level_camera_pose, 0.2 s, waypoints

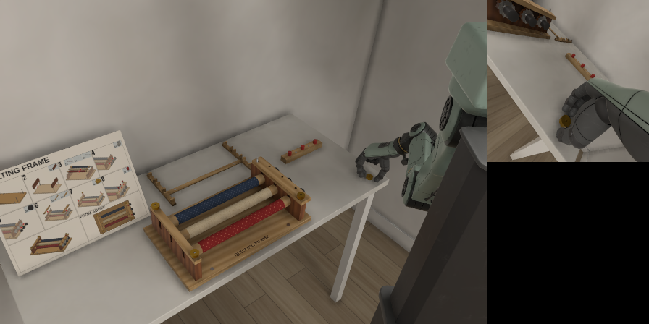R 518 1032 1212, -1 100 1, -83 -1 56, 36, tips 20 28 149, 31 84 150, 8 84 150, -13 49 80. Base. Camera 1871, 2 63 78, 100 -4 0
R629758553499600501417499556036t500500500i500500500m500500500r500500500 B500500500

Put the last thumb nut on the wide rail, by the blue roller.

R629758553499600501417499556029t500505500i500495500m500496500r500499499
